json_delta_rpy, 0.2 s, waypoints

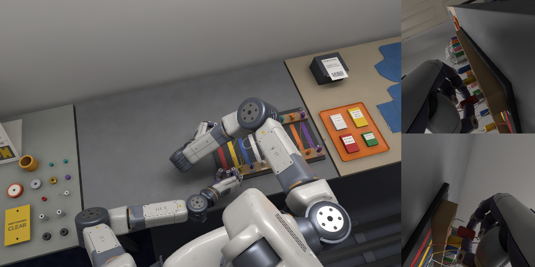R 533 -175 863, -6 -92 -39, 99 -9 5, 4, tips 17 33 106, 19 60 108, 6 44 67, -10 42 59, -22 40 54. L 382 -154 860, 85 -40 -34, 43 90 0, 1, tips 17 -35 106, 19 -58 108, 7 -44 66, -10 -42 59, -22 -41 53. Base. Camera 44 86 1936, 43 -16 -89, -34 -94 0

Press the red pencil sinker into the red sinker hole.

{"right": {"position": {"x": 0.4, "y": -0.3, "z": 0.1}, "rotation": {"roll": 0.2, "pitch": 0.5, "yaw": 0.5}, "grip": 0.01, "thumb": {"thumb_x": 0.0, "thumb_y": 2.0, "thumb_z": -1.0}, "index": {"index_x": 0.0, "index_y": -4.0, "index_z": -2.0}, "middle": {"middle_x": 0.0, "middle_y": 0.0, "middle_z": -0.7}, "ring": {"ring_x": 0.0, "ring_y": 0.0, "ring_z": 0.1}, "little": {"little_x": 0.6, "little_y": 0.0, "little_z": -0.9}}, "left": {"position": {"x": 0.1, "y": 0.1, "z": 0.0}, "rotation": {"roll": 0.0, "pitch": 0.2, "yaw": 0.0}, "grip": 0.00, "thumb": {"thumb_x": 2.0, "thumb_y": -7.0, "thumb_z": -3.0}, "index": {"index_x": 1.0, "index_y": 7.0, "index_z": -4.0}, "middle": {"middle_x": 0.0, "middle_y": -1.0, "middle_z": -1.8}, "ring": {"ring_x": 0.0, "ring_y": -0.8, "ring_z": -1.8}, "little": {"little_x": 0.3, "little_y": 0.0, "little_z": -1.2}}, "base": {"forward": 0.0, "left": 0.1, "turn_left": 0.0}}
